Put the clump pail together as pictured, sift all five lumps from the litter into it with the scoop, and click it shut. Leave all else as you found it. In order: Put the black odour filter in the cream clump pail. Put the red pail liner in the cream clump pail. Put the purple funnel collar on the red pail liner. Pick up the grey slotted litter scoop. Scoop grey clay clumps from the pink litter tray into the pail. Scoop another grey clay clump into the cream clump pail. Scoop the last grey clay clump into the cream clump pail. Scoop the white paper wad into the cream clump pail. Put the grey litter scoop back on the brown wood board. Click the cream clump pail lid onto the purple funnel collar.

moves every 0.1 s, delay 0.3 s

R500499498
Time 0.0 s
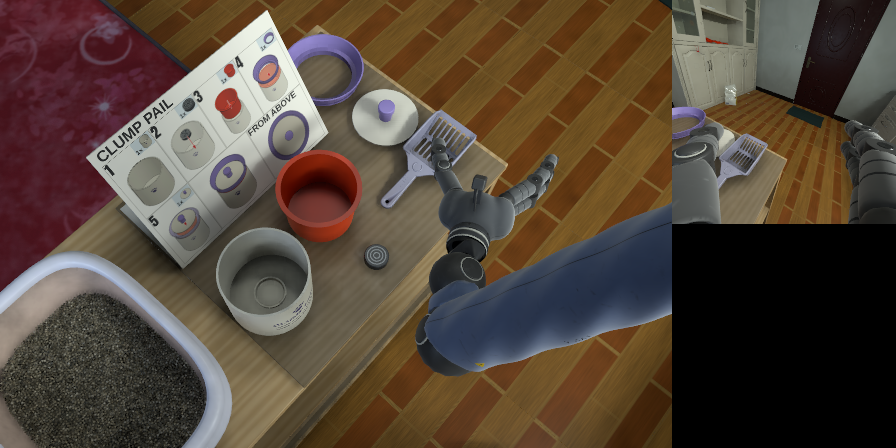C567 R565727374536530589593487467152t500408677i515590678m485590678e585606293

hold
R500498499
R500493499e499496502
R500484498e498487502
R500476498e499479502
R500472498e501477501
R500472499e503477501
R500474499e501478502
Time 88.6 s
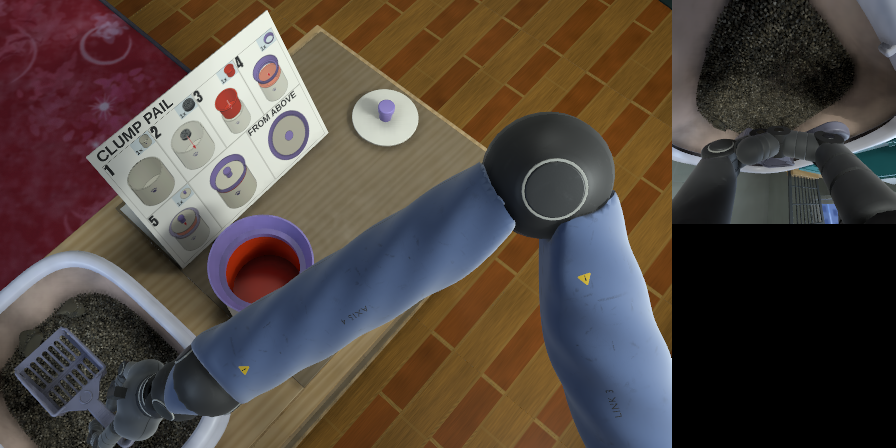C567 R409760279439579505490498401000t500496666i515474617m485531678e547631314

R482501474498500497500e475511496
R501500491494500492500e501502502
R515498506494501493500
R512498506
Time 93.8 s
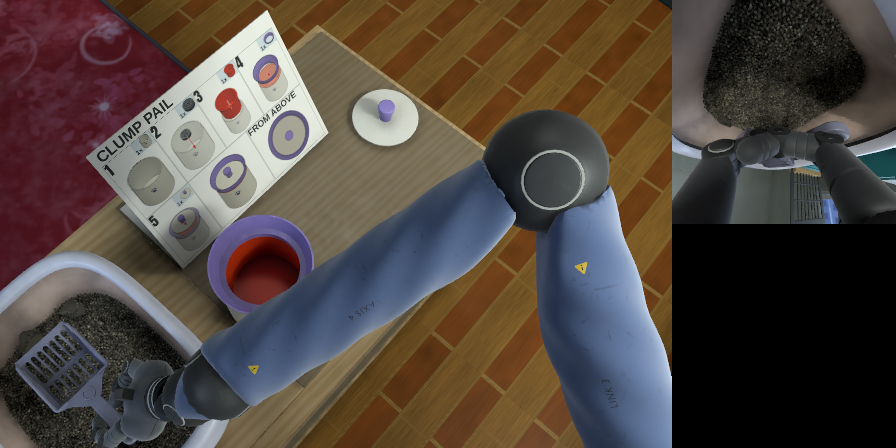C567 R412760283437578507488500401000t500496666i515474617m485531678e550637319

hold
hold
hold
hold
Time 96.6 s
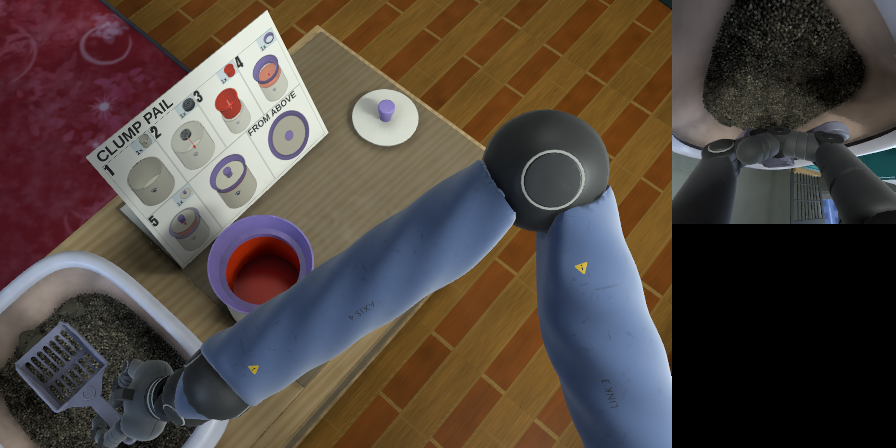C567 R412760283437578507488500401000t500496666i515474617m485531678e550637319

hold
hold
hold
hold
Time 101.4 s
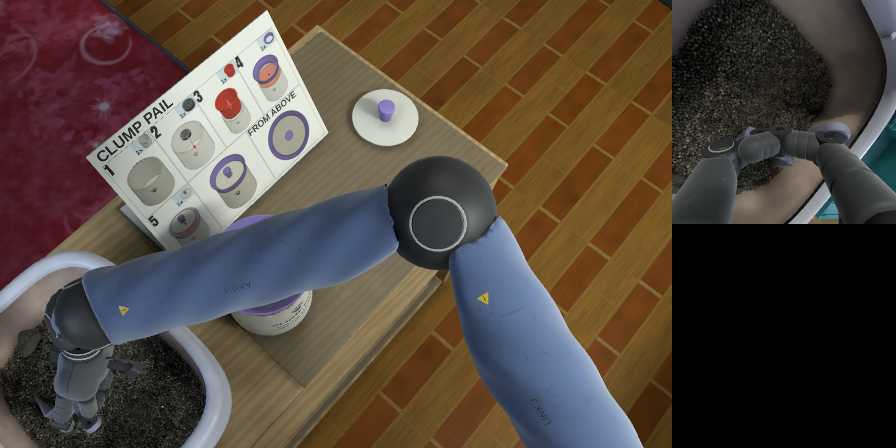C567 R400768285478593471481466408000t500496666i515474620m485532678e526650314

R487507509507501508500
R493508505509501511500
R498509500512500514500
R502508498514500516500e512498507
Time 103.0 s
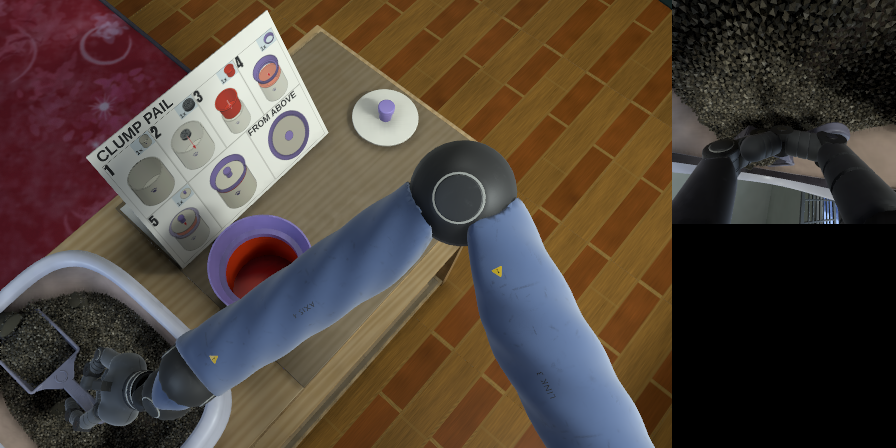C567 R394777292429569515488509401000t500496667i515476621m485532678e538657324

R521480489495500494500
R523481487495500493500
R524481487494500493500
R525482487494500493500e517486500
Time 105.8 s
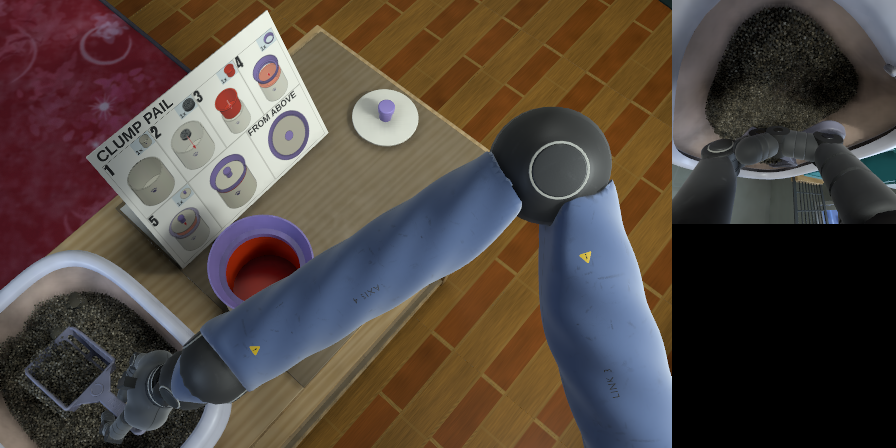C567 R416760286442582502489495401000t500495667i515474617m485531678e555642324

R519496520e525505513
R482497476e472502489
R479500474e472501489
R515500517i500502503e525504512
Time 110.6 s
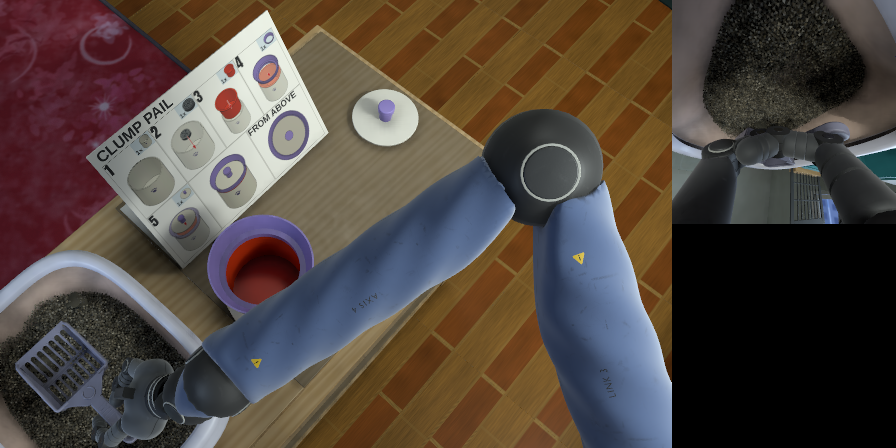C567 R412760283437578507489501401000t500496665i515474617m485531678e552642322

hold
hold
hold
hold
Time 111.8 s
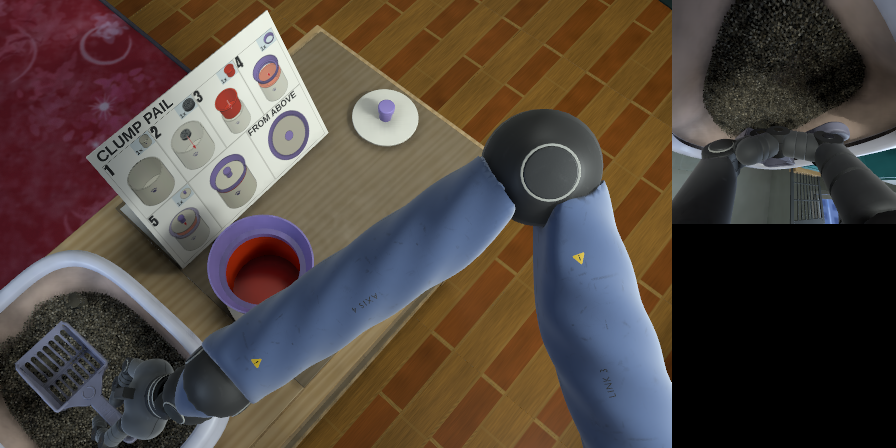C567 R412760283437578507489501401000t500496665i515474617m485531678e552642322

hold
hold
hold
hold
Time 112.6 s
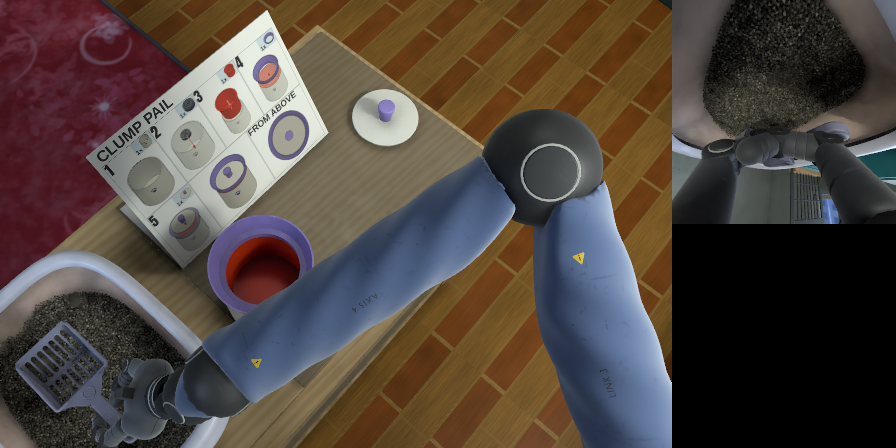C567 R412760283437578507489501401000t500496665i515474617m485531678e552642322

hold
hold
hold
hold
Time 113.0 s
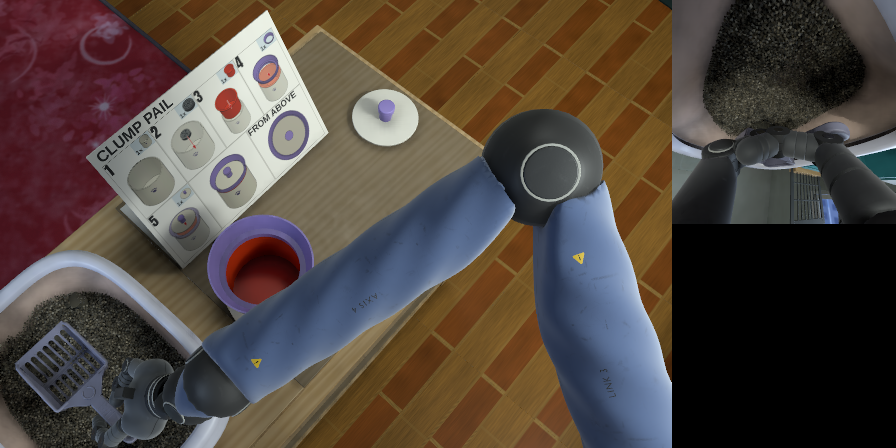C567 R412760283437578507489501401000t500496665i515474617m485531678e552642322

hold
hold
hold
hold
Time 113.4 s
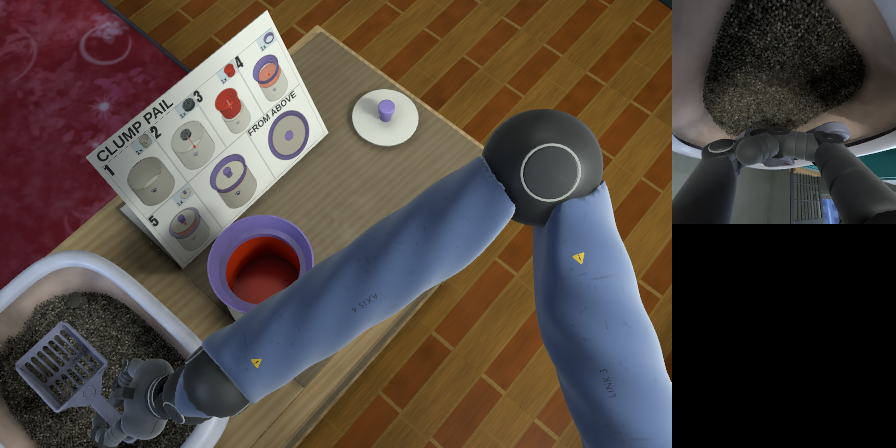C567 R412760283437578507489501401000t500496665i515474617m485531678e552642322

hold
hold
hold
hold
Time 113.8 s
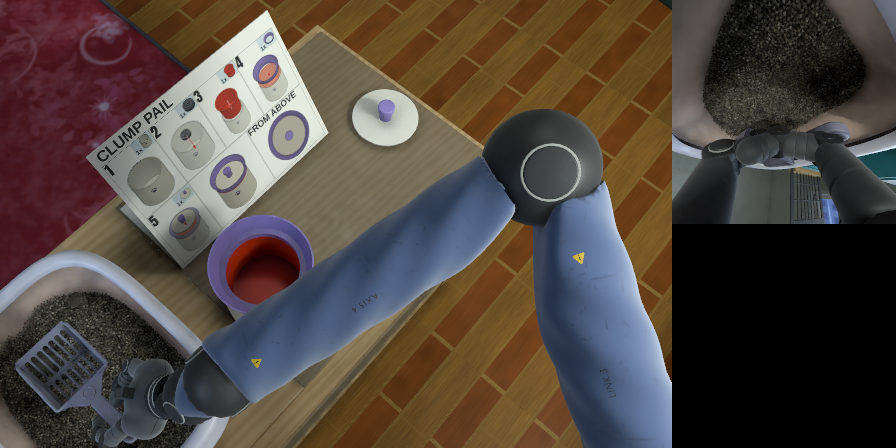C567 R412760283437578507489501401000t500496665i515474617m485531678e552642322

hold
hold
hold
hold
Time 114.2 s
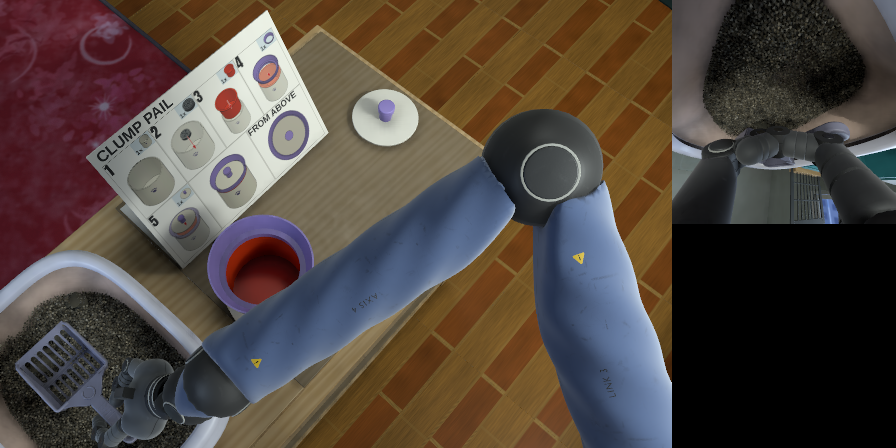C567 R412760283437578507489501401000t500496665i515474617m485531678e552642322

hold
hold
hold
hold
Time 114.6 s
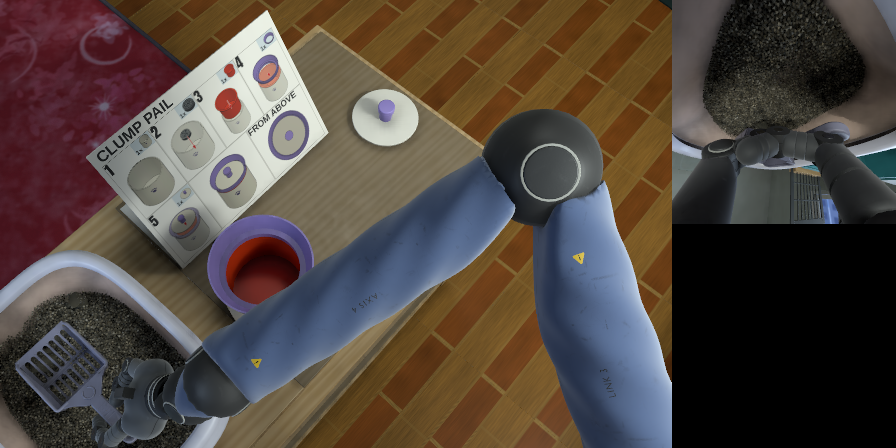C567 R412760283437578507489501401000t500496665i515474617m485531678e552642322

hold
hold
R496491501495500494500
R493483503490500488500
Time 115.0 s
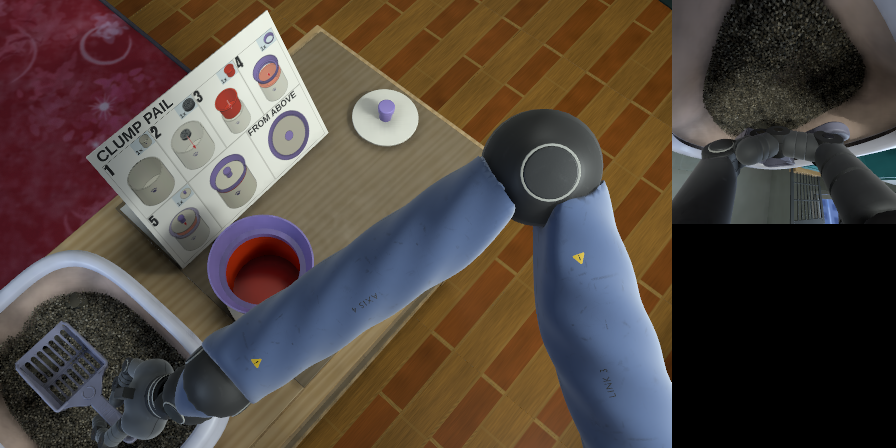C567 R412760283437578507489501401000t500496665i515474617m485531678e552642322

R491478505487500486500e494494494
R491479504487500486500
R491479505488500485500
R491480504488500485500
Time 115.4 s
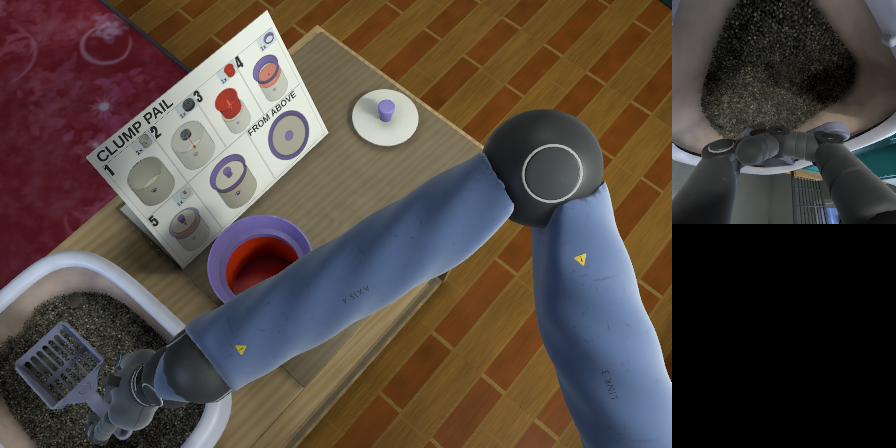C567 R410756285448585498488490401000t500496665i515474617m485531678e551640321

R491480505487500485500
R491480505487500486500
R491480505487500486500
R491481504488500485500e466501481
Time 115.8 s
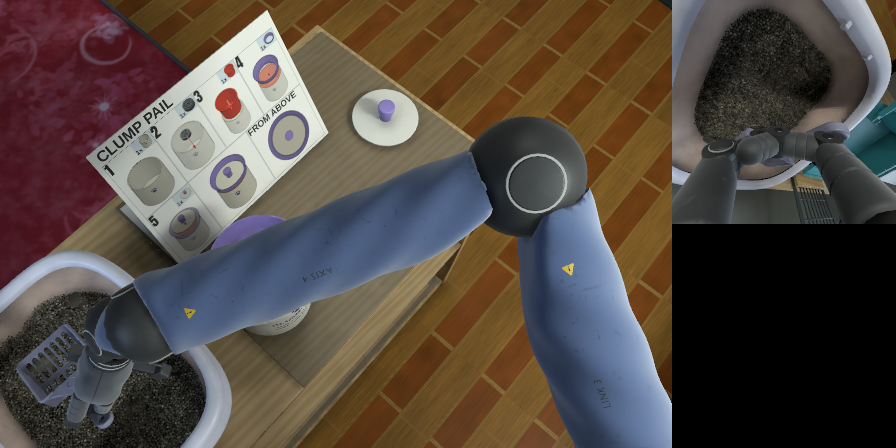C567 R407748287466592481484475405000t500496665i515474617m485531678e544639318

R491481504488500485500e462500476
R491481503488500485500e459502473
R492482504488500485500e455504469
R491483504488500485500e451504463
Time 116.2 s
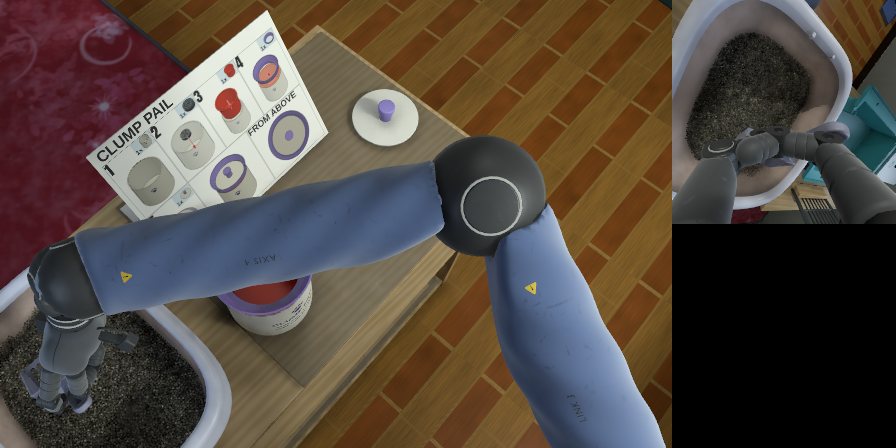C567 R404741289483592466478463410000t500496665i515474617m485531678e536640313

R491484504488500486500
R491485504488500486500i500501503
R492492503490500488500
R492501503492500490500e464522476
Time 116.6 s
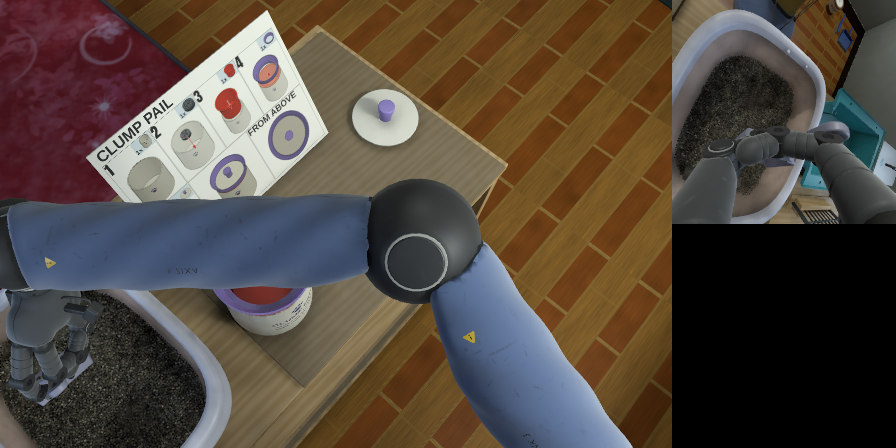C567 R401734291500586449469452418000t500496665i515474617m485531678e519640302

R494516503e477525493
R496528503e485526502
R496534502e490526507
R495532502501500501500
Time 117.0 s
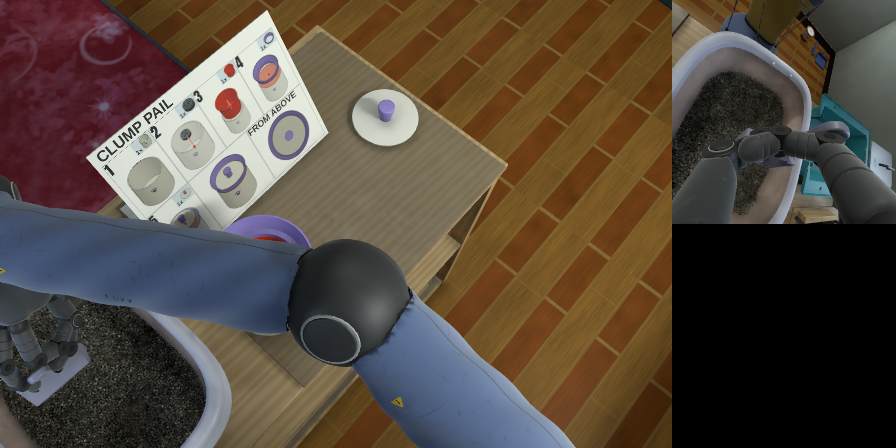C567 R397733293513577438461446425000t500496665i515474619m485531678e501646288

R495527502503500503500
R495522503505500505500
R495520502506500506500
R497520502506501507500
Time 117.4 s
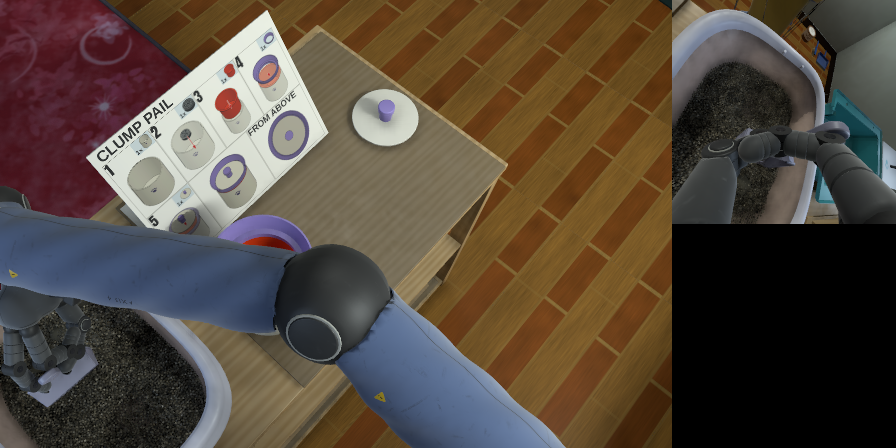C567 R396745294513577438461446425000t500496665i515474619m485531678e499653290

R501520498508501509500
R507517494510501511500
R511515489512500513500e539500538
R512514488513500514500
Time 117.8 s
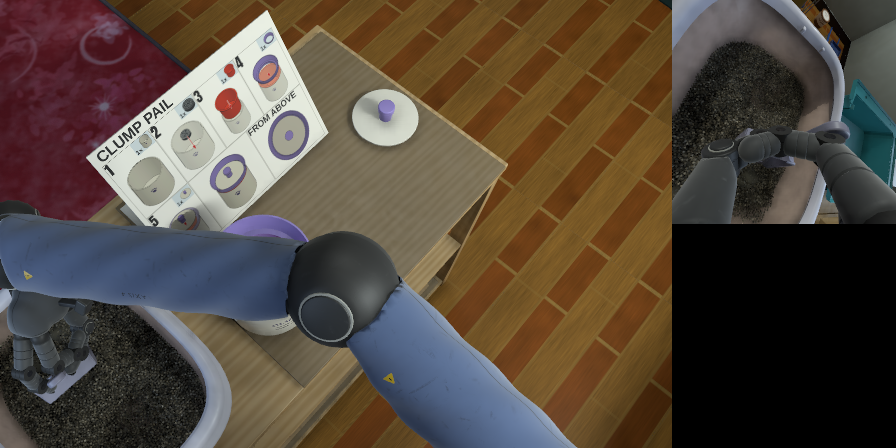C567 R394755296506583444466449421000t500497665i515475619m485532678e501656295

R510517490514501515500
R507518491513501515500
R503517495512500513500
R499516499510500511500i500500499
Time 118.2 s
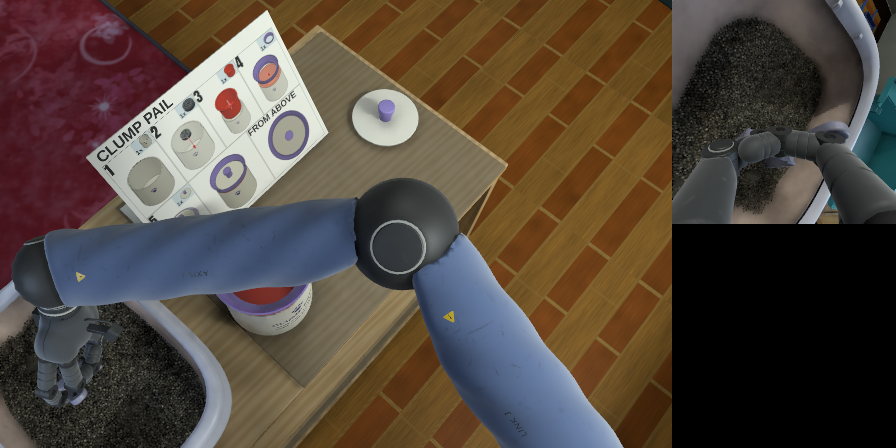C567 R398763292488592462475460412000t500497665i515475619m485532678e521655313

R493514503509501510500
R490512507508501509500i500501499
R491511506509500510500e505503505
R495510503510500511500e509502506
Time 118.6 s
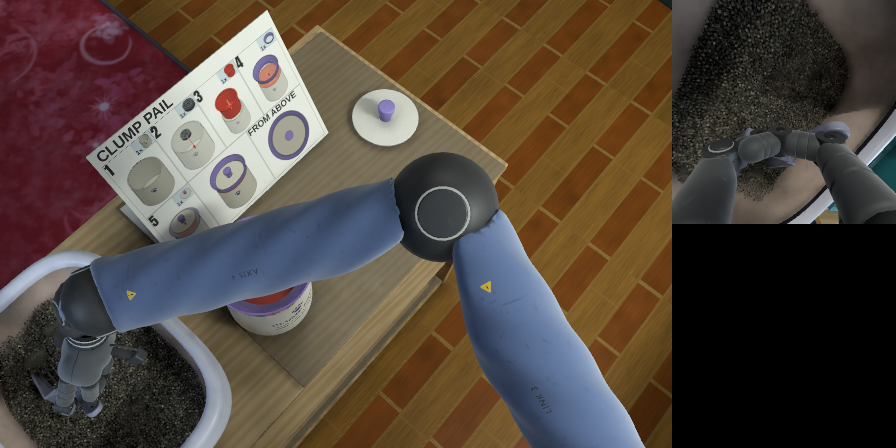C567 R398770291474593475481469407000t500497665i515475619m485532678e528655318

R499509500512501513500e512502508
R502509498513501515500e513503509
R501509498513500515500i500500503e512504509
R500510499513500515500i500500505e508507508
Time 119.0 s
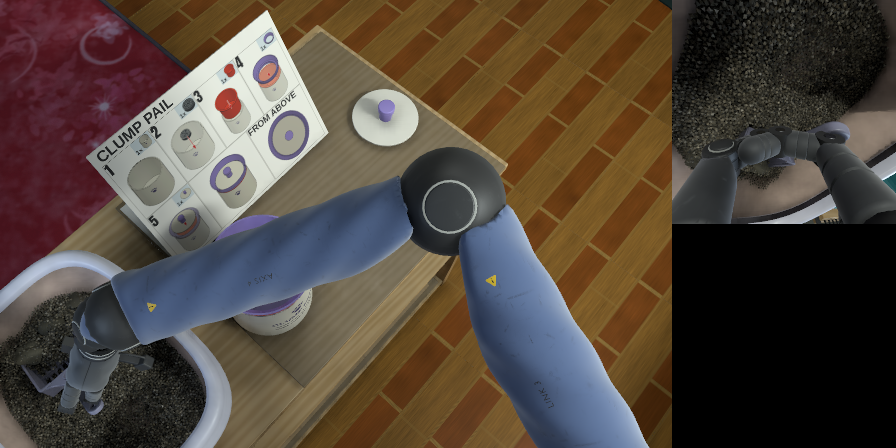C567 R395776294459591489485481403000t500496666i515475617m485532678e532656321

R499511500514501515500i500500506e504510507
R498510500514501516500i500501506e503512507
R496506501514500516500i500502504e501513506
R496500503513500515500i500502501e501512506
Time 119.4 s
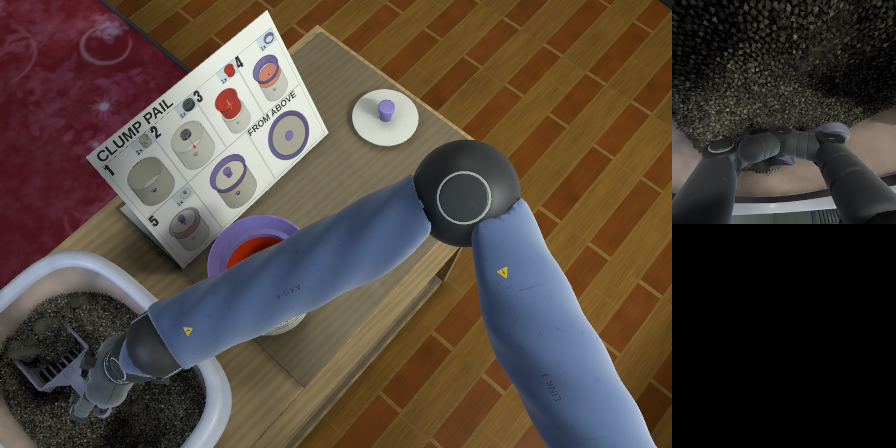C567 R395780294444583503487494401000t500496666i515474620m485532678e536657323

R500492500509500510500e503505504
R506484495505500506500e507497502
R511478491e511489501
R514476490500500500500e513486500
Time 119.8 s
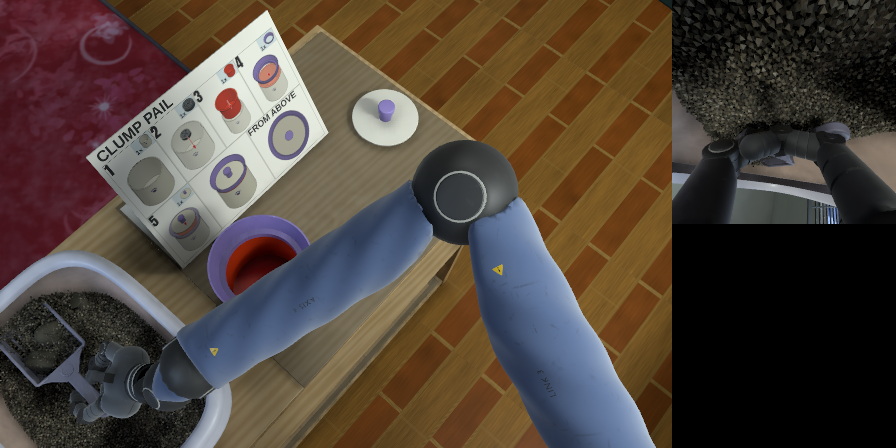C567 R393782296429569517486510401000t500496666i515474622m485532678e536660325

R516476489499499499500e514484499
R517477487498499498500
R518476486498499497500
R520477484498499497500
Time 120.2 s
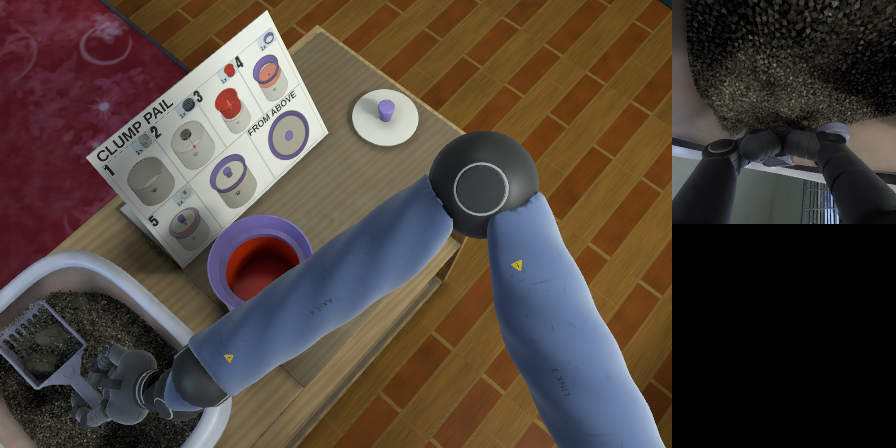C567 R399772292428567517487511401000t500496666i515475621m485532678e542654324

R520477484498499497500e515482497
R519479484497499497500e514483497
R511485490
R504494496
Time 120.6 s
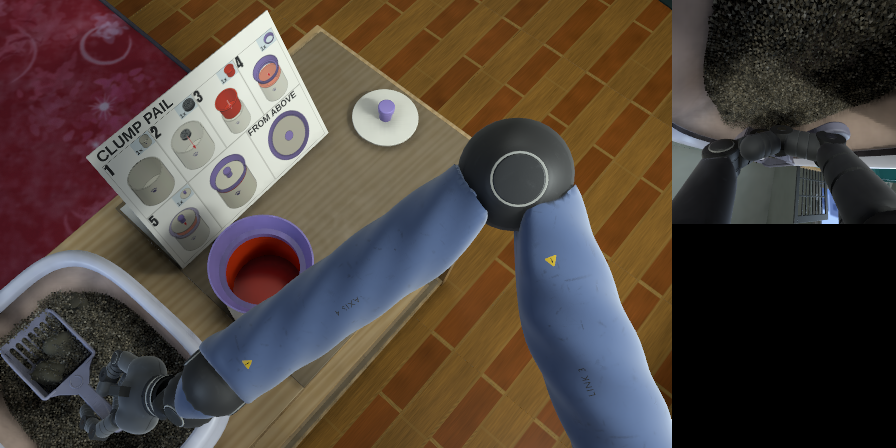C567 R407763287430570514488508401000t500496666i515475621m485532678e549646323

hold
hold
hold
hold
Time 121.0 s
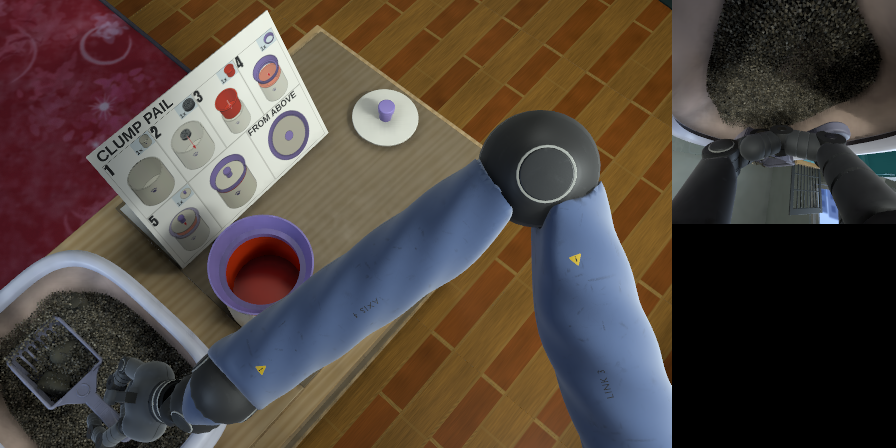C567 R410760284432572512489506401000t500496666i515475621m485532678e551642322

R500498498
R500498498
hold
R500498498
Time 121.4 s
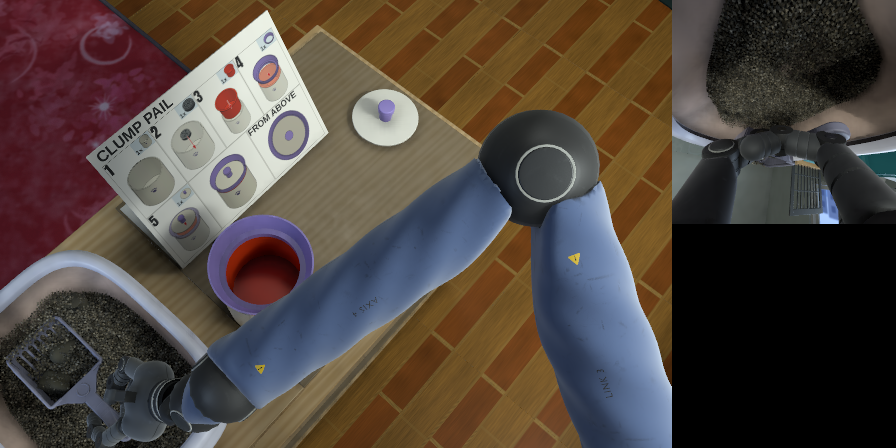C567 R410760284432572512489506401000t500496666i515475621m485532678e551642322

hold
hold
hold
hold
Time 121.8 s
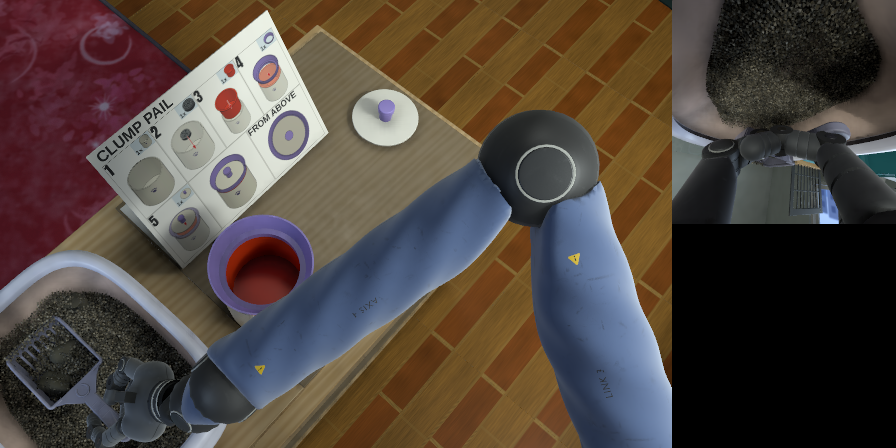C567 R410760284432572512489506401000t500496666i515475621m485532678e551642322

hold
hold
R493498491
R491498488
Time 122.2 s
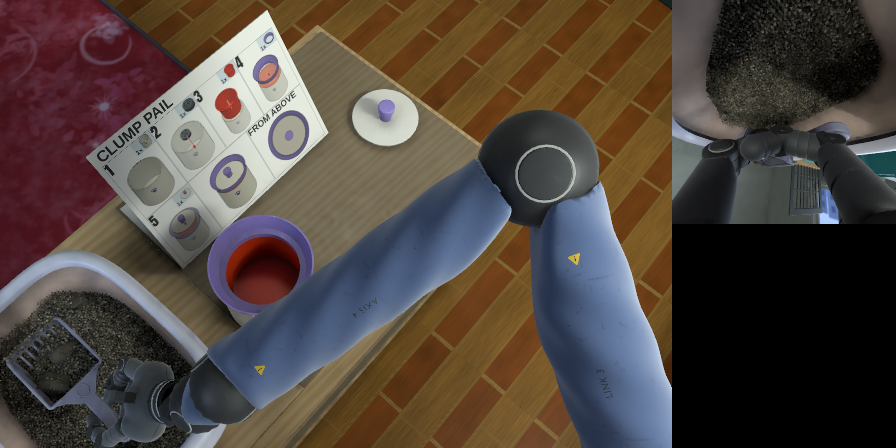C567 R410760284432572512489506401000t500496666i515475621m485532678e551642322

R506499505e508502504
R521498523
R504497502500500500500
R480499472499500499500e469499486
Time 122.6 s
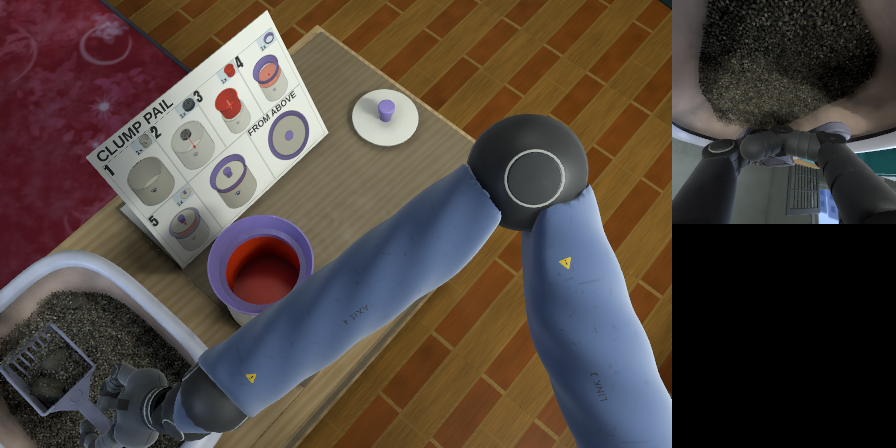C567 R409760283432572512489506401000t500497666i515475622m485532678e550642322

R493501487498500497500i500499496e489499495
R527499525498500496500i500499494e538503517
R523498517496500496500i500499493e525503512
R485499472494500495500i500500494e470499486
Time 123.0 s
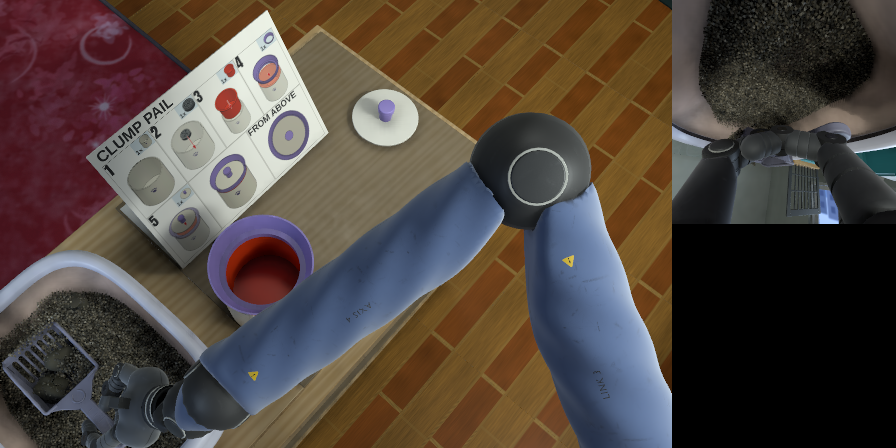C567 R407760281434574511489505401000t500497665i515475621m485532678e548641320

R480501468495500493500i500500497
R515501510496500493500i500500502
R530498529497500496500
R499497493e492502498
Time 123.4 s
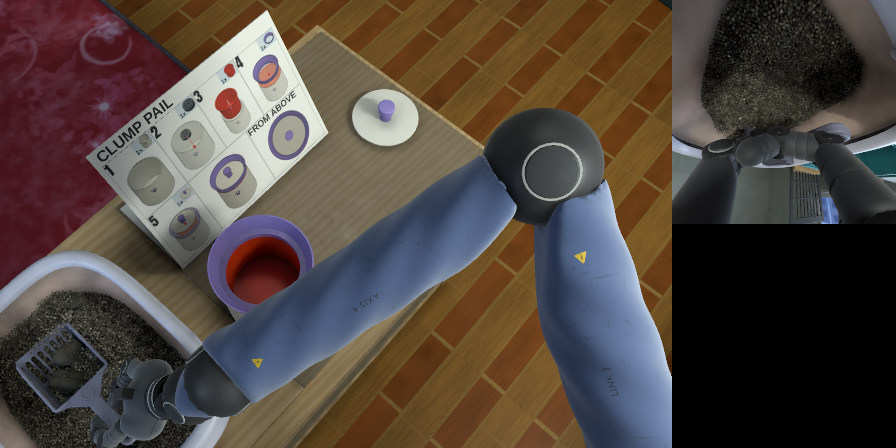C567 R409760279440580505489498401000t500496666i515475614m485532678e547641320

R474499468e463498483
R498500497e501501501
R525498529501500502500e538505518
R505496508503500506500e508504506
